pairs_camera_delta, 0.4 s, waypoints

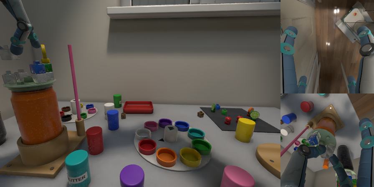R -225 -76 214, -2 90 44, -100 3 -9, 12, tips 0 -12 122, 76 0 122, 0 13 122, -76 0 121. L -406 -92 -68, 0 96 28, 74 -18 64, 126, tips 0 73 123, 73 0 123, 0 -73 123, -73 0 123. Base. Head -42 16. Camera 233, 0 -96 -28

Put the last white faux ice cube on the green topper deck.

R: position x=+2 y=+31 z=+3 rotation rx=-0.1 ry=-1.9 rz=-0.6 grip=-11 thumb thumb_x=+0 thumb_y=+19 thumb_z=-13 index index_x=+0 index_y=+0 index_z=+0 middle middle_x=+0 middle_y=-28 middle_z=-20 ring ring_x=+0 ring_y=+0 ring_z=+0 | L: position x=+0 y=+0 z=+0 | base forward=+0 left=+0 turn_left=+0.0
